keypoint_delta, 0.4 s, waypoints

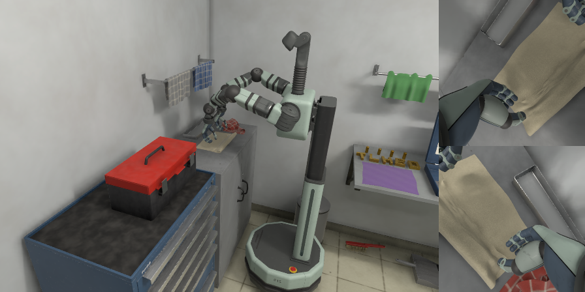R 43 771 1864, 54 82 -20, -77 58 28, 25, tips 13 21 104, 18 58 106, 3 58 105, -10 58 102. L -26 771 1677, 54 82 -21, 76 -58 -29, 24, tips 13 -21 105, 17 -58 105, 3 -58 105, -11 -58 102. Base. Camera 1734, 1 44 90, 100 -2 0

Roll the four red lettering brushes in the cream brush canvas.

R507502495496503501503497499t500500500i500501500m500500500r500500500 L507501500504498498497503501t500501500i500500500m500500500r500500500 B500500500
